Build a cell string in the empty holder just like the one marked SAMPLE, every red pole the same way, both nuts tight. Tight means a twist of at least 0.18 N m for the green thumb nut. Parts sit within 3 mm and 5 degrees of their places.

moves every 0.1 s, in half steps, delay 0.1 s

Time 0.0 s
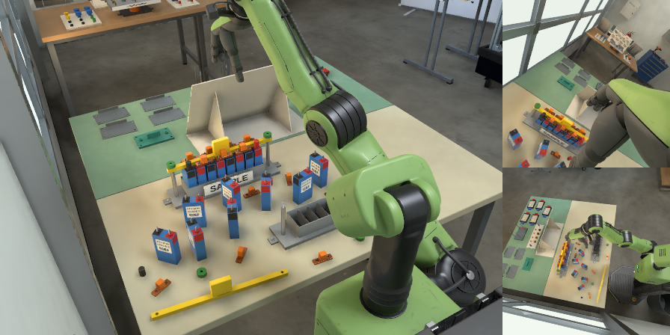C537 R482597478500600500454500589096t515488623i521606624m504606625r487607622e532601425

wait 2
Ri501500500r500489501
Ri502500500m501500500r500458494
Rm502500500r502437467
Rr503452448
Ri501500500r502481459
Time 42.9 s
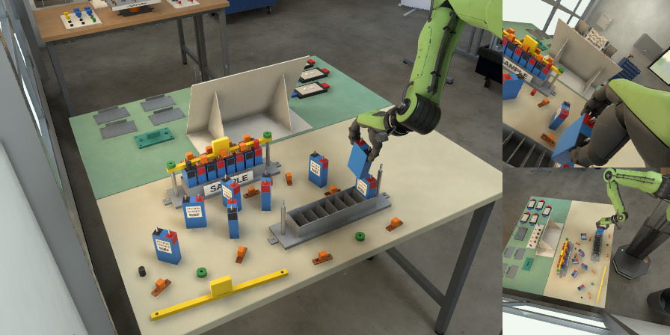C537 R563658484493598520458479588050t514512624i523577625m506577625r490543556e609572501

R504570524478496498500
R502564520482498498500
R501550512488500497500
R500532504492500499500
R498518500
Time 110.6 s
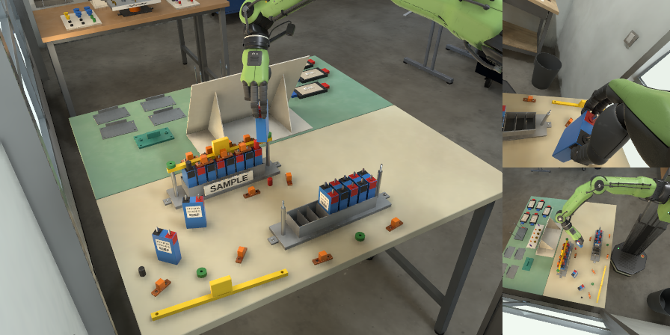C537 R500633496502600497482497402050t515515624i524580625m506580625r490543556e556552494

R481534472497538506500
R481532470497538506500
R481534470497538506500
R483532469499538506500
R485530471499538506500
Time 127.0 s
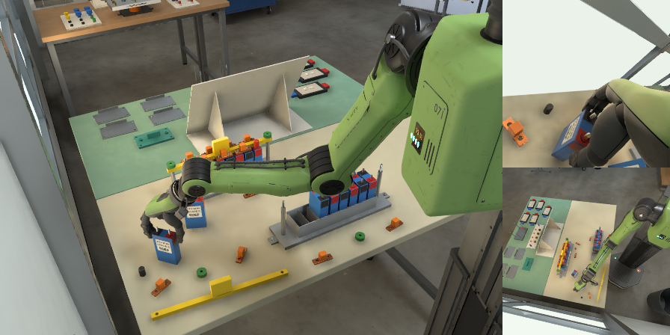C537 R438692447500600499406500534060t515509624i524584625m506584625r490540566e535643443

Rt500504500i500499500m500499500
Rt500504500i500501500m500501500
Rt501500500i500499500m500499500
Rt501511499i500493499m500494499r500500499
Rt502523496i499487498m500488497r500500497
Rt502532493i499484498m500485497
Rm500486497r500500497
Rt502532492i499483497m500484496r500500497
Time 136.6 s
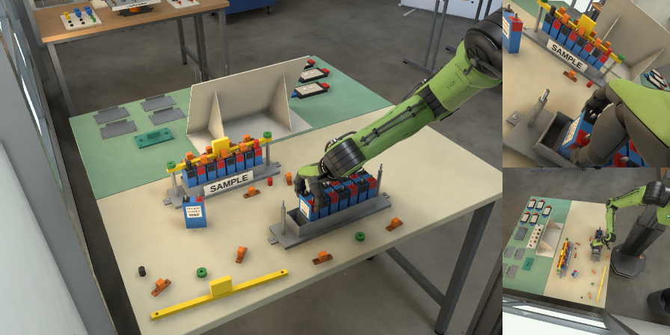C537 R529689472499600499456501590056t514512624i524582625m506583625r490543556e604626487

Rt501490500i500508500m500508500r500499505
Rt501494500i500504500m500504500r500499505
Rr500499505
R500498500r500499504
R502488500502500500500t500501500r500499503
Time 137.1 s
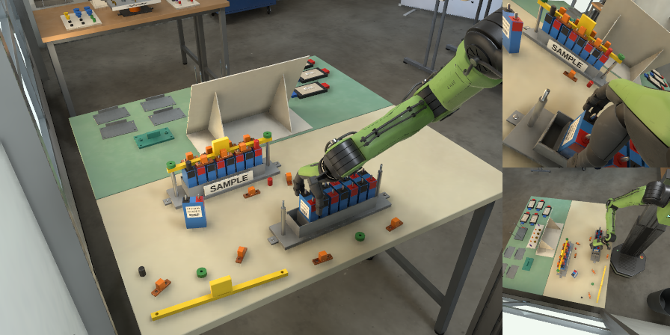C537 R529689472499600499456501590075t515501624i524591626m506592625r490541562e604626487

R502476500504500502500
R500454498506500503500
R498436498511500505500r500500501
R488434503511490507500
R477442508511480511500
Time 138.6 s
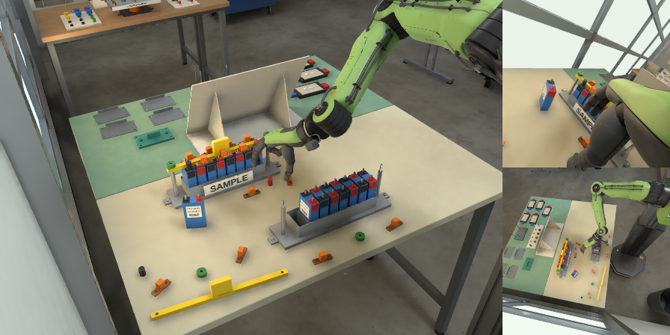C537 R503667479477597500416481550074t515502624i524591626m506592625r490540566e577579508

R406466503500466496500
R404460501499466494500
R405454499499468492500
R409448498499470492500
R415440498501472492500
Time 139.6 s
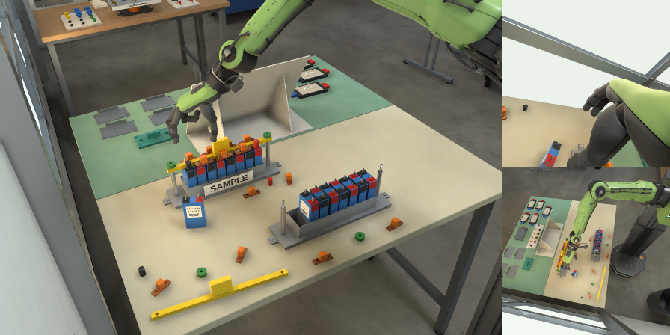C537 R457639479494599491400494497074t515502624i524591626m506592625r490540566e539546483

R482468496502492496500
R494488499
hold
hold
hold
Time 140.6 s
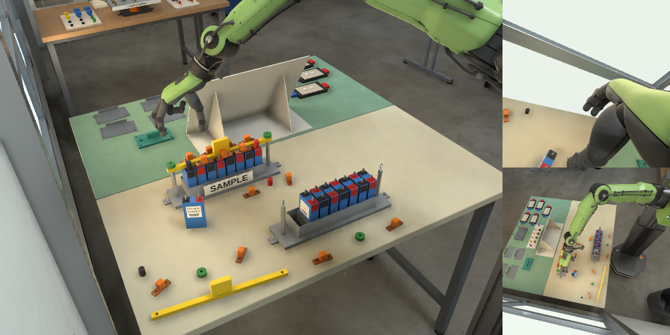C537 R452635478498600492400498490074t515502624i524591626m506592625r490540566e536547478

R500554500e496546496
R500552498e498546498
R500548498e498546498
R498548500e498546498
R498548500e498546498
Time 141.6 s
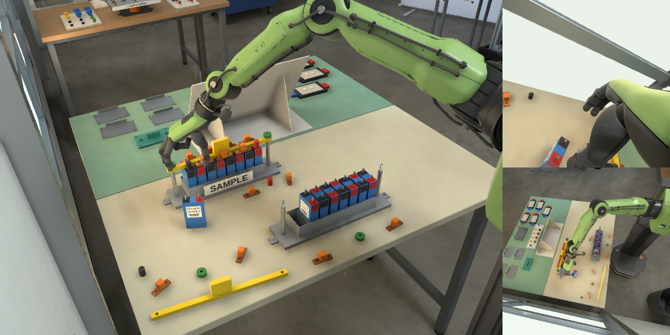C537 R452661478499600493400498491074t515502624i524591626m506592625r490540566e536572478

R498546500e500546498
R498546500e500546500
R498548500e500546500
R500546500e500544500
R500544500e500544500
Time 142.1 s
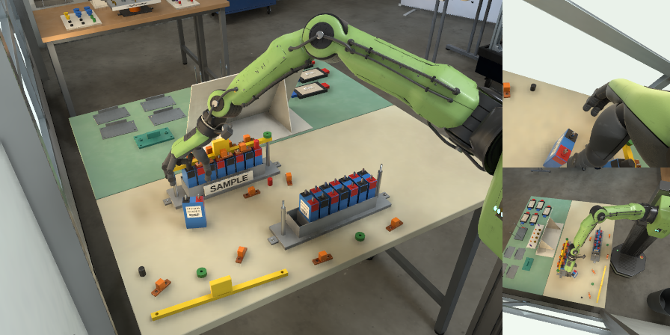C537 R452673478499600493400498491074t515502624i524591626m506592625r490540566e536584478

R498536500e502542502
R498524500e502532502
R500512500e502516502
hold
hold
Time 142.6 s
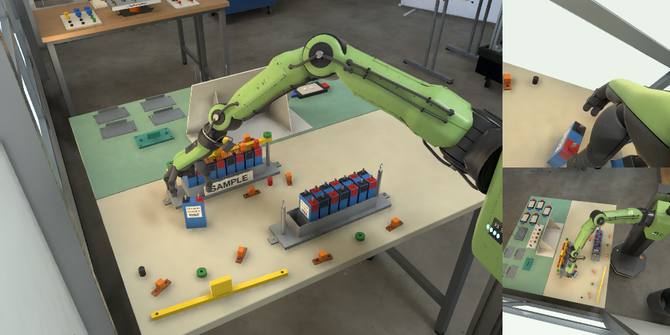C537 R452681478499600492400498490074t515502624i524591626m506592625r490540566e536594478

hold
hold
R502520496504502500500
R501538494508504497500
R501542494510506497500
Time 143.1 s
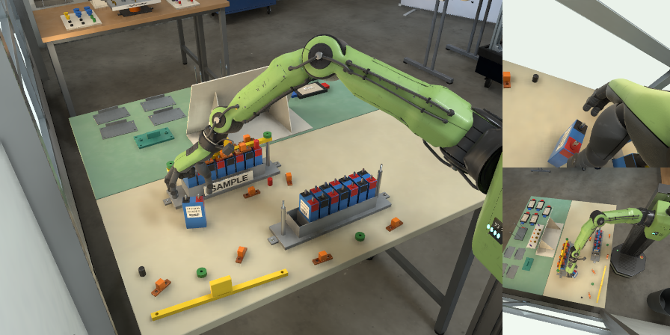C537 R452684478499600494400498491074t515502624i524591626m506592625r490540566e536594478

R498536496508506497500
R500528498506504497500
R500518500504502500500
R502508500
hold
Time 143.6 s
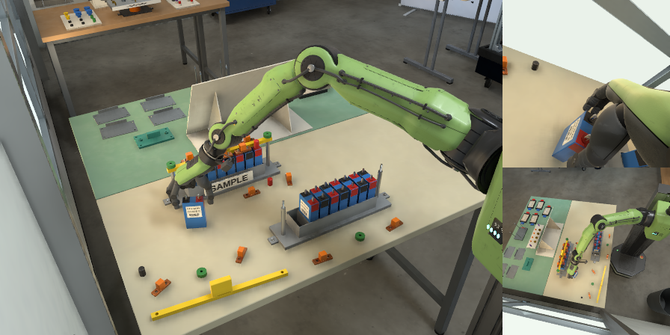C537 R452692477500600500400500495074t515502624i524591626m506592625r490540566e532597473

R500500500
hold
Rt500504500i500497500m500496500
R500500500500500500500t500505500i500496500m500495500
Ri500496500m500495500
Rt500504500i500496500m500495500
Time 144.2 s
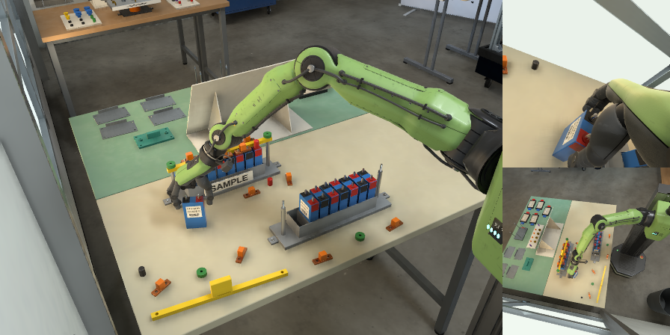C537 R452692478500600500400500495067t515506624i524588626m506587625r490540566e532597473

Rt500504500i500496500m500495500
Rt500504500i500496500m500495500
Rt500504500i500495500m500495500
Rt500504500i500495500m500501500
Rt500504500i500495500m500502500
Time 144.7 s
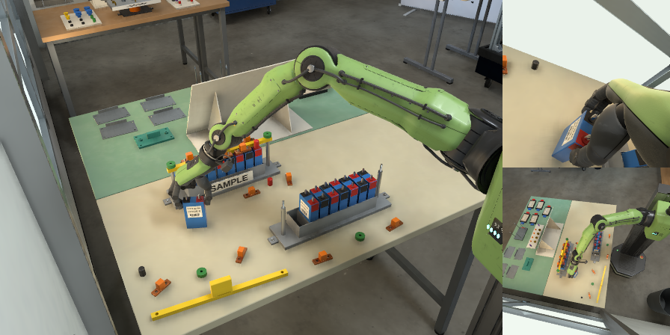C537 R452692478500600500400500495055t515511624i524581626m506581625r490540566e532597473

Rt500504500i500498500m500497500
Rt501516498i499492499m500490498r500500498
Rt502527495i499486498m500485497r500500497
Rt502531493i498484497m500485496r500500497
Rt502532492i498482497m500483496r500500497
R500498498r500500497
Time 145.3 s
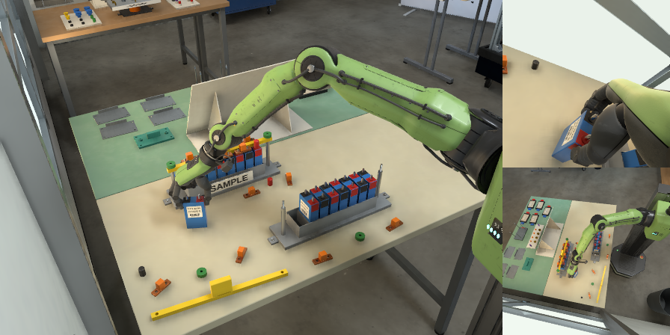C537 R452692478500600500400500495050t515514624i524580625m506580625r490540563e532597473

R500488500498498500500r500500497
R500474504494496501500r500500497
R499450510490494499500
R495430512488492497500i499483497r500501497
R491412513485490493500
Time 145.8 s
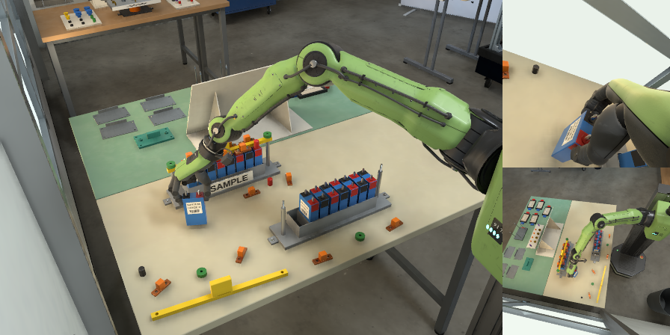C537 R452687478501600496400501493050t515514624i523579625m507579625r490541559e534595476

R489404511487492489500
R487396509489492487500t503532492r500501499
R490396505493492487500
R504414500497484492500
R518438496500474498500
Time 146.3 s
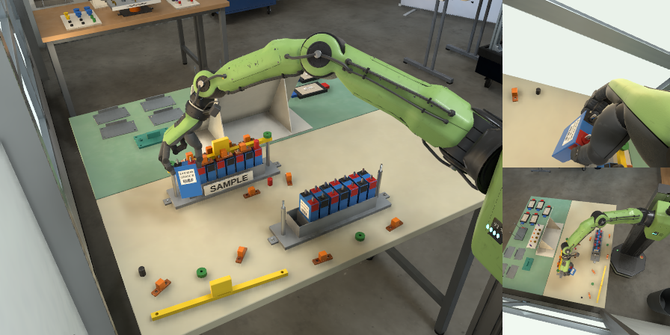C537 R450662481511598485402509484050t515514624i524579625m507579625r490542556e534591474

R528464497502466502500
R532484497502464504500
R534494495502462504500
R534494495502462504500
R534494495500464504500
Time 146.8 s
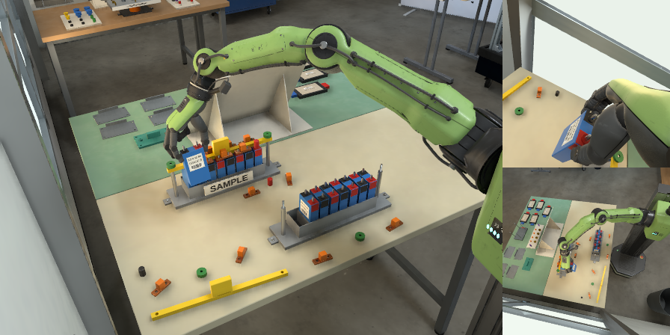C537 R456653480513599491411508456050t515514624i524579625m507579625r490542556e537588477

R533494493498464504500
R535496493498464504500
R533496493498462504500
R533498493500462504500
R531496491498464504500
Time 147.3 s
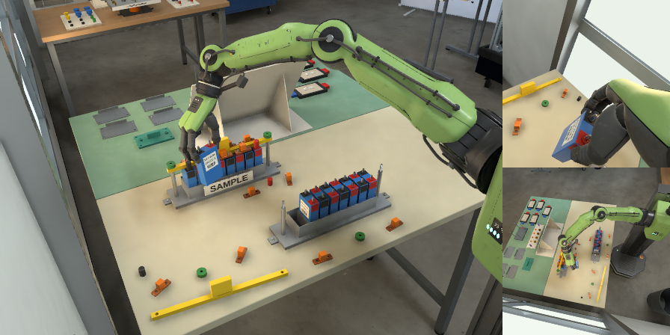C537 R465652479511599495431504428050t515514624i524579625m507579625r490542556e541587481

R533496491498464504500
R533498493498464502500
R533500493498464502500
R532498493498464502500
R531498491496462502500
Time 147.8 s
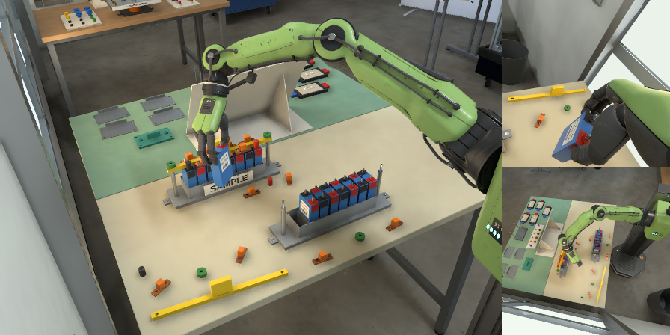C537 R473653478509600497459501409050t515514624i524579625m507579625r490542556e542588482

R531498491496462502500
R529500491496464502500
R528500493496464500500
R527500491496464500500
R525498492496464500500t504532492m499484496r500501500
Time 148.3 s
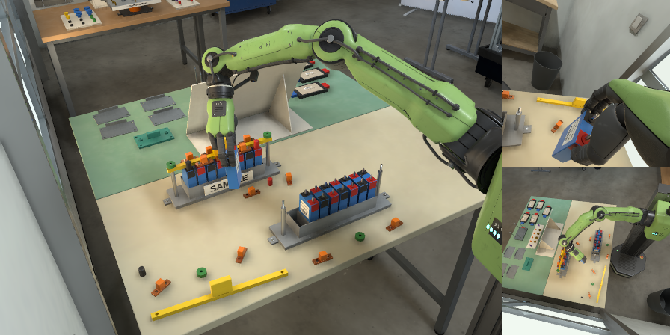C537 R481653476507600497493497400050t515514624i524579625m507579625r490542556e541588481

R525500492494464501500
R523500492494464501500
R519500492494468499500
R516498495496476498500
R508498497498488498500
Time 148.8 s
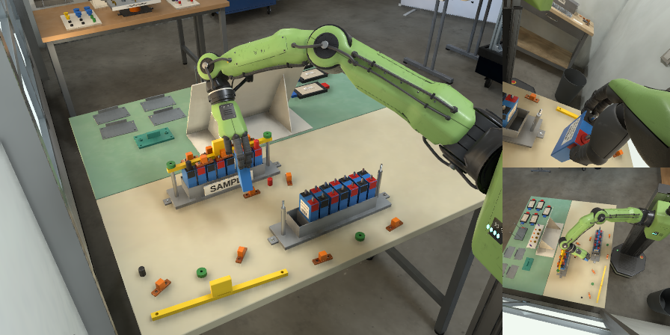C537 R487654474508600494525492404050t517514624i524579625m506579625r490543556e538589478

R504498498
hold
hold
B499500500
B492500504
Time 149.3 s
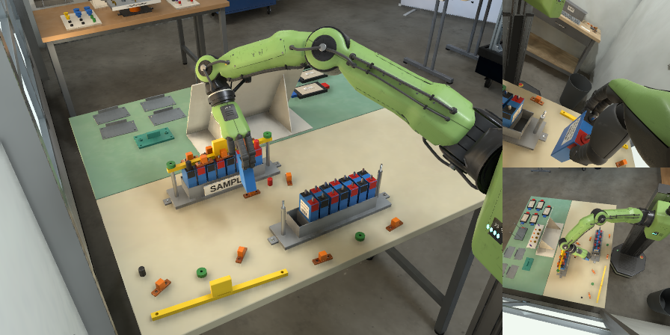C537 R488654474509599494530491405050t517514624i524579625m506579625r490543556e537590477

B479500510
Rt501533492 B464499519
B452499526
B444498529
B442498529
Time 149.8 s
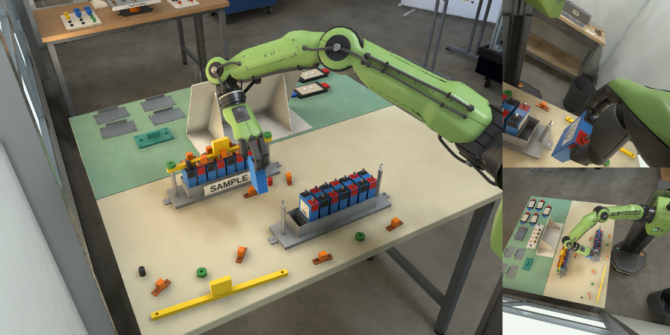C537 R497654472510599494534491407050t516514625i524579625m506579625r490543556e547590478

R500498498 B444498528
R498498498 B450499524
B460499519
R498498500 B474499512
B488500505
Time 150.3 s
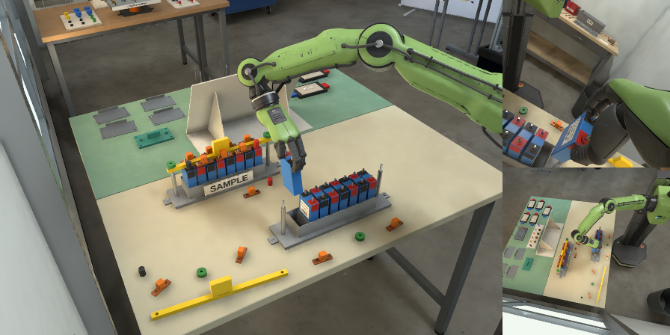C537 R517653468510599495543491410050t515514624i524579625m506579625r490543556e565590479

hold
hold
hold
hold
hold
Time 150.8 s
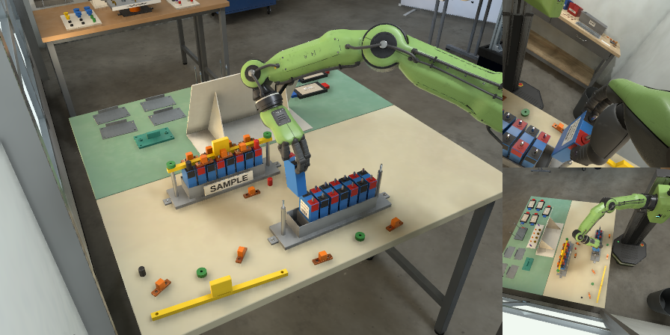C537 R518654468510599495544491411050t515514624i524579625m506579625r490543556e567590479

hold
hold
hold
hold
R504526504500500502500
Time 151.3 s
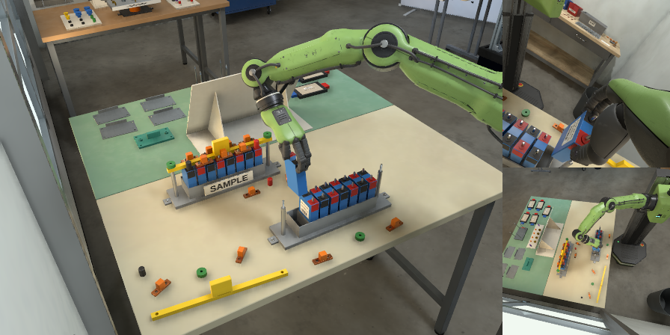C537 R518654468510599495544491411050t515514624i524579625m506579625r490543556e567590479

R507560507498500504500
R511586507498500504500
R512592505501500506500
R510574501503500508500
R506546499
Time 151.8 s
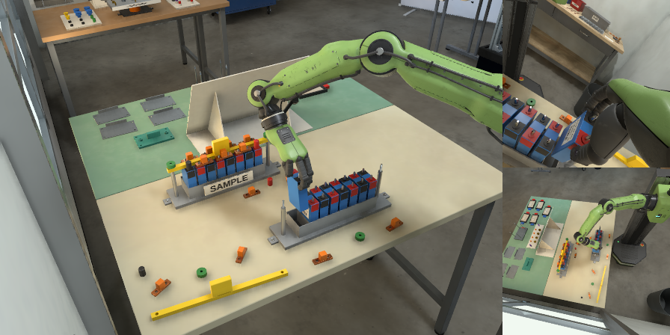C537 R520671470507600495544492411050t515514624i524579625m506579625r490543556e566595482

R502522498502500504500
hold
hold
hold
hold
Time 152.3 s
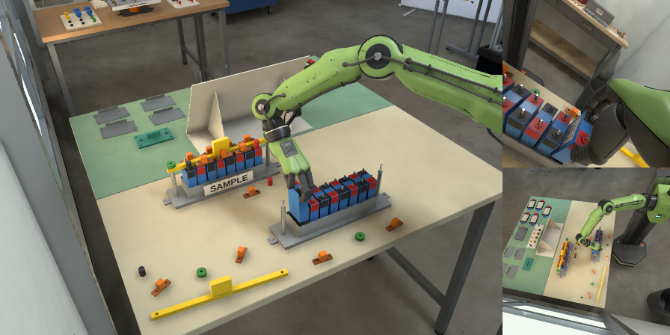C537 R521677470504600496545495411050t515514624i524579625m506579625r490543556e566597482

hold
R502496498
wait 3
R502500500
R502504500498502502500
R504508500
R504508500500502502500
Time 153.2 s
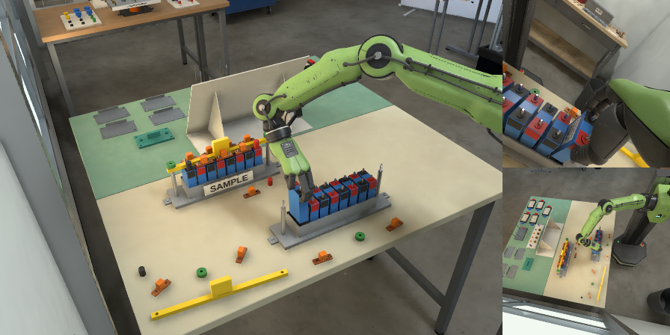C537 R521678470503600495544494410050t515514624i524579625m506579625r490543556e567597483

R502508498
R502510498
R502512500500500502500
R502516500500500502500
R504520502
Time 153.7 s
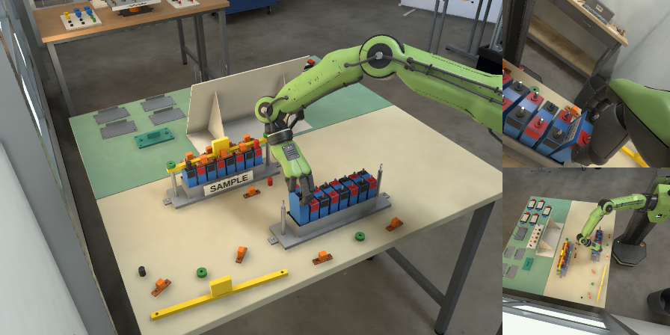C537 R521680469501600496543496410050t514515624i524579625m506580625r490543556e567597483

R504522504500500500500
R504522504500500500500
R498500502
hold
hold
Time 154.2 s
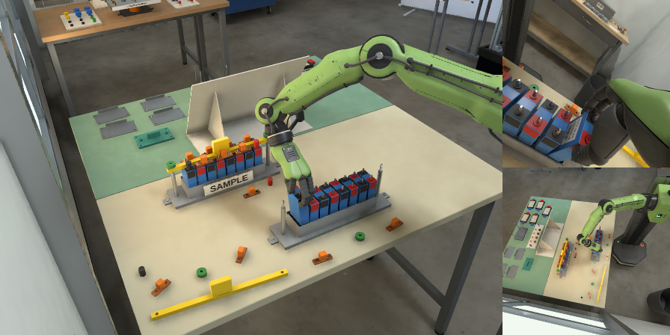C537 R521680469501600497543497410050t514514624i524579625m506580625r490543556e566597483

hold
hold
hold
R500494502500500498500
R500486502
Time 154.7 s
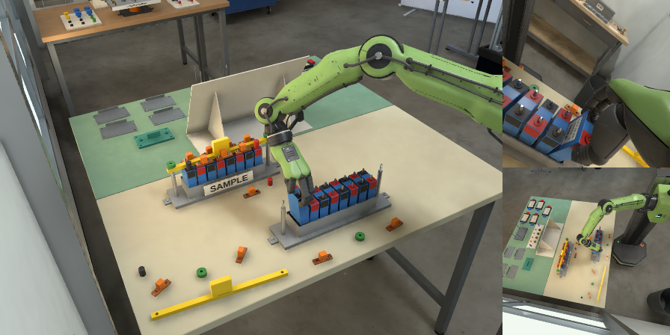C537 R521680469501600496543496410050t514514624i524579625m506580625r490543556e567597483

hold
R500492498498500500500t502532492
hold
R498496500500500500500
R500496500
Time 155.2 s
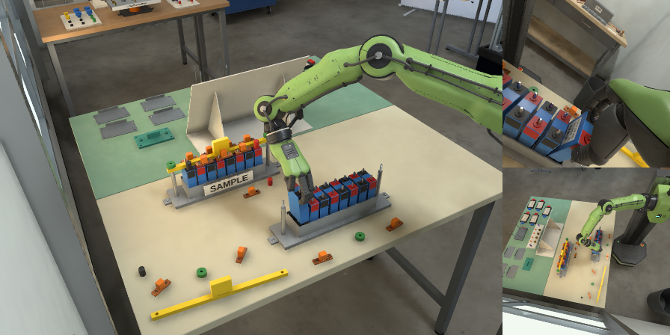C537 R521679469502600495543495410050t514514624i524579625m506579625r490543556e567597483

R504498502493502507500
R506500503487504511500
R506500503491504509500
R502502502
R500504498
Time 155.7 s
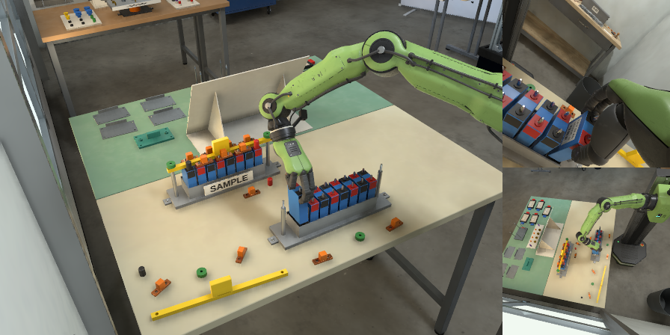C537 R521679470496599489542492409050t514514624i524579625m506579625r490543556e570597488

R500508498500500500500
R502508498500500502500
R502508500
R502508500
R502510498500500502500
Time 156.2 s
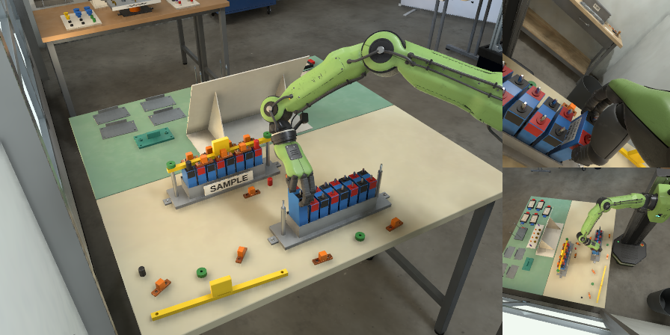C537 R521682470495599490542493409050t514514624i524579625m506579625r490543556e570597488

R500508498
R502508498502500502500
R504510498
R504508498502502502500
R502508498
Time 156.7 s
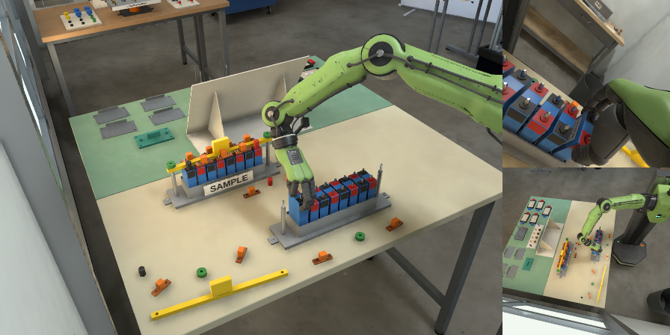C537 R522685469494599491542494409050t514514624i524579625m506579625r490543556e570599488

R502510498500500502500
R502510500500500502500
R502508500
R502508498502500502500
R504508498
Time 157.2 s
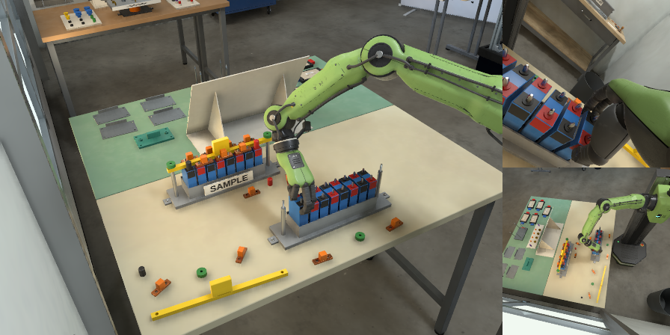C537 R522688469493599492541495409050t514514624i524579625m506580625r490543556e570600488

R502504498t501532492
R502500500500500502500
hold
hold
hold
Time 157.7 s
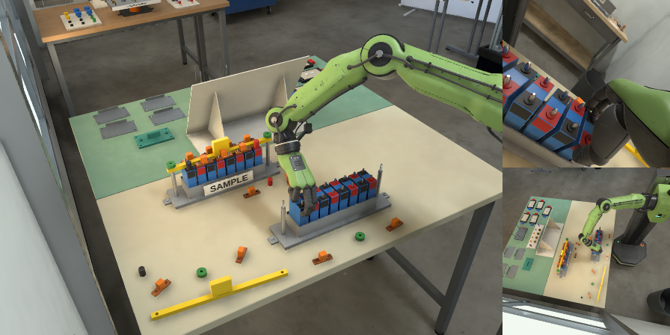C537 R522689469491599492541497409050t512514624i524579625m506580625r490543556e570599488

hold
R498498498
hold
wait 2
R500500500t502517497i499492499m500491498
Rt500499500i500499500m500499500
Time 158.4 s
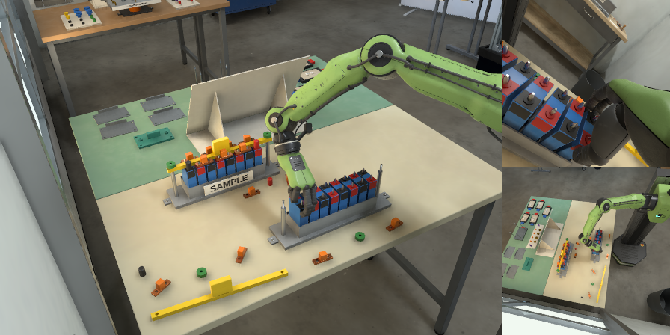C537 R522689469491599493541497409050t512514624i524579625m506580625r490543556e570599488

Rt500499500i500502500m500501500
Rt500498500i500503500m500503500
Rt500498500i500504500m500504500
Rt501492500i500507500m500507500r500499502
Rt501490500i500508500m500508500r500498506
Rt502494500m500505500r500497507
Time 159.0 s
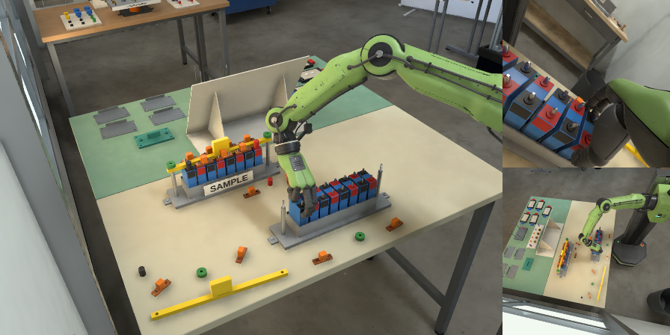C537 R522689469491599493541497409061t513509624i524585625m506585626r490543557e570599488

Rr500498506
Rr500499504
R500492498498500498500
R498476500496500496500
R498452500493498493500
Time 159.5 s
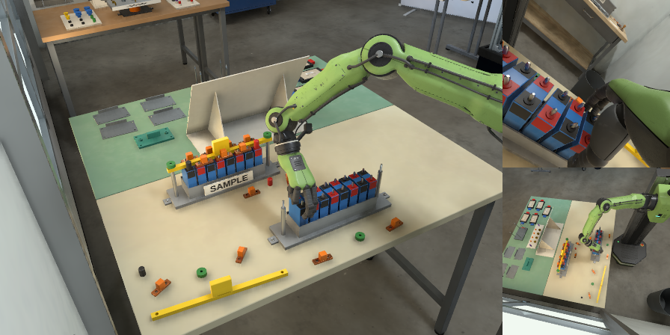C537 R522689469491599492541496409072t515503624i524590625m506590626r490540565e570599489

R498430500491496489500
R498436500493496491500r500500501
R500466500495498494500
hold
hold
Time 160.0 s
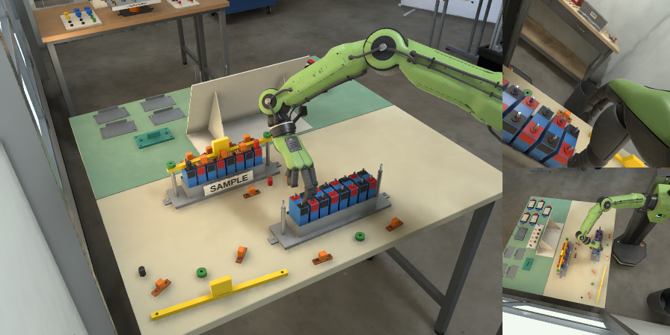C537 R522675469498599486543489410072t515503624i524590625m506590626r490540566e570596488

hold
Ri499501500m500499500
Rt500497501i497505501m499487497
Rt501491500i495510500m498466482
R500500500t501488499i494512499m499460463
